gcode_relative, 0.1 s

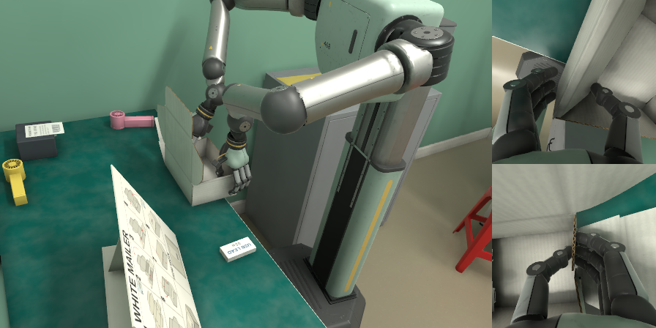R 512 -218 852, 52 7 -85, 14 -99 0, 0, tips 0 -8 144, 23 10 146, 0 8 146, -23 6 146. L 395 -29 844, 3 -6 -100, 49 -87 7, 55, tips 0 36 144, 23 -33 146, 0 -37 147, -23 -37 146. Base. Camera 771 906 1622, -34 -75 -57, -93 34 12

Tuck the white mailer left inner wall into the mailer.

T2 G91 G1 X-1.1 Y0.7 Z-2.1 A0.4 B0.4 C-0.9 S37.0
T2 M100 (thumb) 0.0 -1.8 0.1
T2 M100 (middle) 0.0 0.9 0.0
T2 M100 (ring) 0.0 1.4 0.0
